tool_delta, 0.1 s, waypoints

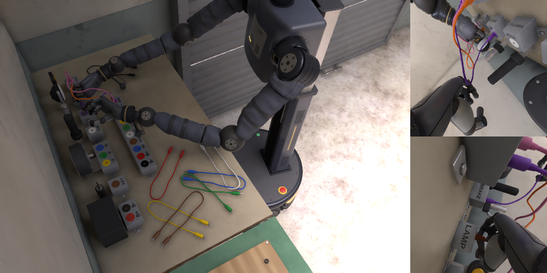R -556 1163 1027, -93 36 2, -6 -11 -99, 0, tips 12 39 104, 18 59 107, 7 45 62, -10 43 56, -22 42 51. L -428 1012 786, -85 -13 -51, 51 0 -86, 11, tips 17 -28 107, 17 -65 108, 7 -43 74, -10 -40 66, -21 -39 59. Base. Camera 1214, 0 82 57, 100 0 0

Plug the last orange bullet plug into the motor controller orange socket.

R513494506501501499500t511527479i507469476m500500501r500500500l500500500 L503498503500500500499t500500500i500500500m500499500r500500500l501500500 B500500500
